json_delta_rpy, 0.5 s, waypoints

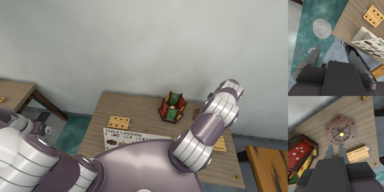R 369 -607 189, 1 0 -100, -59 -80 0, 20. L 276 419 408, -1 -1 -100, 0 -100 1, 94. Base. Camera 11 -16 1015, 55 -12 -83, -21 -98 0

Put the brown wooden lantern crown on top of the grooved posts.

{"right": {"position": {"x": 4.1, "y": 1.8, "z": -0.9}, "rotation": {"roll": 0.1, "pitch": 0.1, "yaw": 0.1}}, "left": {"position": {"x": 4.8, "y": 1.4, "z": -1.8}, "rotation": {"roll": -0.1, "pitch": 0.2, "yaw": 0.0}}, "base": {"forward": -29.6, "left": -19.9, "turn_left": 0.0}}
